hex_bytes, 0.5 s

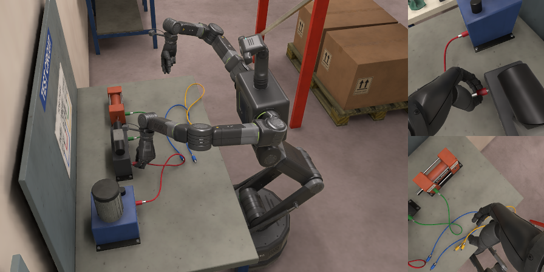R -173 1151 1766, 12 73 -68, -35 67 66, 32, tips 15 23 124, 24 70 126, 6 70 126, -10 41 66, -21 39 59. L -290 1361 1310, -38 91 19, -29 -31 91, 9, tips 16 -33 123, 27 -57 125, 9 -57 125, -11 -43 56, -22 -42 51. Base. Camera 2264, 1 67 74, 100 -1 0

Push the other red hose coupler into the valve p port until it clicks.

7E07EF7F7800800800AC48008008008008008008008008008008008008008008008A88808607F982D80FFFF7F37E87ED7FD80F7F980380D7F98008008008008008007FE801803
